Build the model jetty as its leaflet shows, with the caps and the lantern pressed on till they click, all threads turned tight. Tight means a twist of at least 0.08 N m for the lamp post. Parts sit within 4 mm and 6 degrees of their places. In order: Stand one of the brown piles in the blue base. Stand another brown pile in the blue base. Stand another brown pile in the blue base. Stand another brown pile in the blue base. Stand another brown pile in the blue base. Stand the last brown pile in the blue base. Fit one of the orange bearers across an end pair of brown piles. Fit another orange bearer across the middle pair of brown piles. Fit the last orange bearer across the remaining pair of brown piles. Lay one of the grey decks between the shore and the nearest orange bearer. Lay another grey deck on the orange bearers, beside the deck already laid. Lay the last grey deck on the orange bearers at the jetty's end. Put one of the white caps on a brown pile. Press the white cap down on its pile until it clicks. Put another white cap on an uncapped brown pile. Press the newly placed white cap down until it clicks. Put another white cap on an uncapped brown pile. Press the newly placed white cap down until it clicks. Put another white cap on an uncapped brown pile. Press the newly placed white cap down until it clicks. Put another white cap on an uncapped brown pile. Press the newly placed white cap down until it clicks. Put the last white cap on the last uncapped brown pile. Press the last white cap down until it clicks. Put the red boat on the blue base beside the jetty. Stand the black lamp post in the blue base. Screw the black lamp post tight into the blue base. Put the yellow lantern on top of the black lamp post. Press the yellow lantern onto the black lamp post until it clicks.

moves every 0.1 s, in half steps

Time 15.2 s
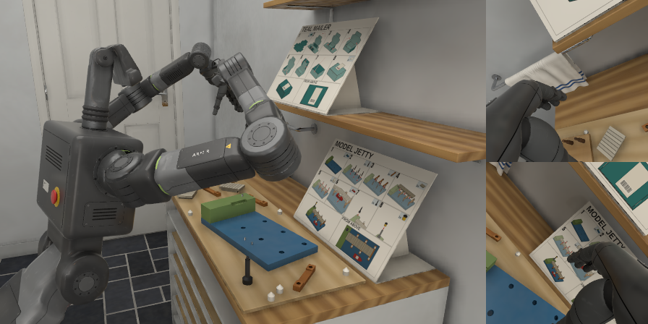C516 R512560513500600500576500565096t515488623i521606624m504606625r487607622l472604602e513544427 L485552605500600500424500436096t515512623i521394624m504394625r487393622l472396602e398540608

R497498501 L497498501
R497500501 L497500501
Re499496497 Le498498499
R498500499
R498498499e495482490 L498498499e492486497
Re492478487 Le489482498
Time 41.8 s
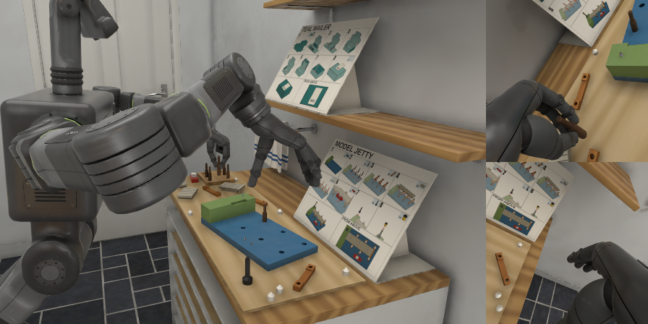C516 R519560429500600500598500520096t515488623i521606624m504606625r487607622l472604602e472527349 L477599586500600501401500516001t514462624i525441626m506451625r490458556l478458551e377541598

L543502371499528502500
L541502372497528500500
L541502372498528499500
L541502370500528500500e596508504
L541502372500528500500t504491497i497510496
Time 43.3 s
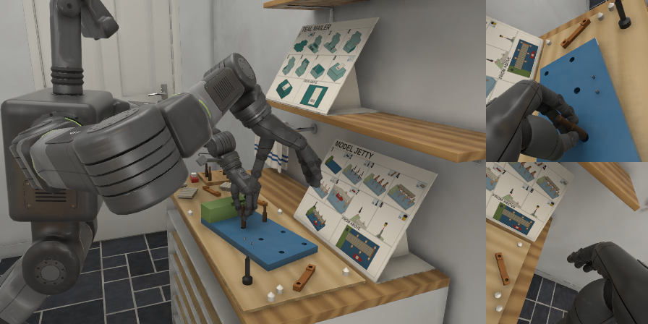C516 R520560429500600500598500520096t515488623i521606624m504606625r487607622l472604602e472527349 L500616517500600501423499564001t515462624i524441626m506452624r490457555l478458550e432554591

hold
L499498502m501498501
L499498504496500499500
L498500509486500502500
L498500509485500503500
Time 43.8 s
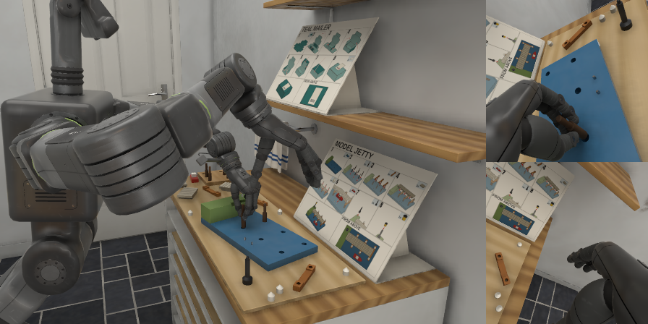C516 R520560428500600500598500520096t515488623i521606624m504606625r487607622l472604602e472527349 L500616518500600497423502564002t515463624i525442626m506451624r490457555l478458550e430554592

hold
L499496502497500500500
hold
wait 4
L499498502
hold
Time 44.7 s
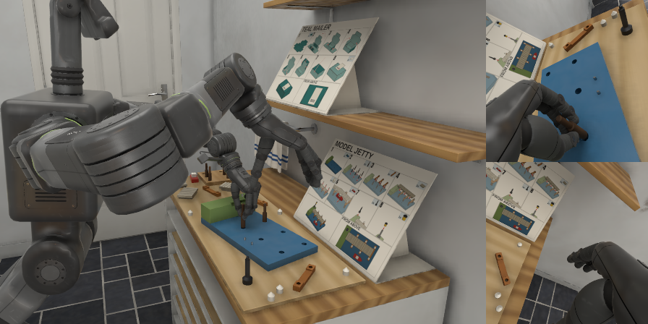C516 R520560429500600500598500520096t515488623i521606624m504606625r487607622l472604602e472527349 L500616518499600492423504563002t515463624i525441626m506451624r490457555l478458550e429554593

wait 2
L497500500
L498502499
L498506499
L498510499
L497508500
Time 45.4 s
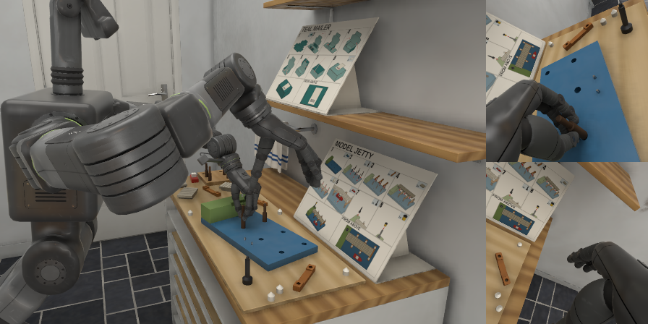C516 R520560429500600500598500520096t515488623i521606624m504606625r487607622l472604602e472527349 L500618518499600493423504563002t515463624i525441626m506451624r490457555l478458550e429555593

L497504500
hold
hold
hold
R498484499 L498508499t502495499i498505499m500499501
R497468490500502500500 L498516499t499500500i500501500m500499500
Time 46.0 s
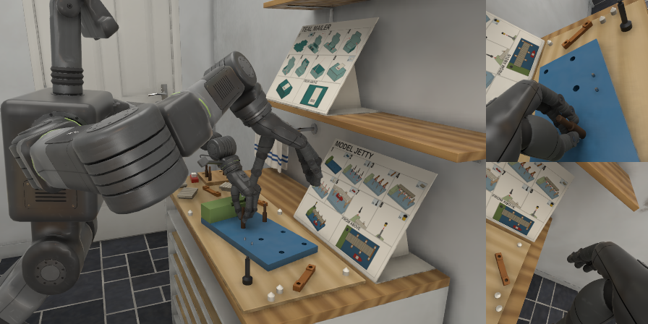C516 R520558428500600500598500520096t515488623i521606624m504606625r487607622l472604602e472527349 L500620518499600493423504563002t515463624i525441626m506451624r490457555l478458550e429555592

R495462458500510500500 L498516499t500501500i500499500
R493468421500520500500 Lt500502500i500499499m500498500
R492480387500528500500 Lt500502499i500498499m500497500
R492490374500532500500 L498492499t500503500i500498500m500496501
R491504371500532500500 L497480500t500508500i499492500m500484501r500502504l500502503
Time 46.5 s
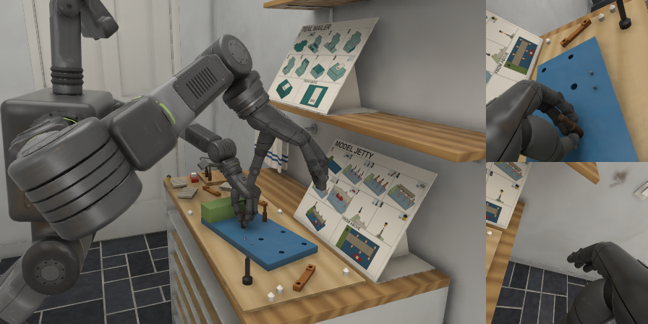C516 R519553406500600501600500500096t515488623i521606624m504606625r487607622l472604602e461529340 L500621518499600492423504563009t515466624i525438626m506447624r490457555l478458551e429556592

R492514374498532499500 L499460502t500513501i499488500m500476500l500501503
R491526381498530499500 L498428506t500514500i499488499m500479500r500502507l501502506
R491528394500526500500 L496406518500496500500t500509500i499493500m500489500r500500504l501501503
R493524421499520502500 L490424558500490500500r500501503l501502503e450462525
R495516448497514500500 L481458602501482498500r500500502l500501503e421468530
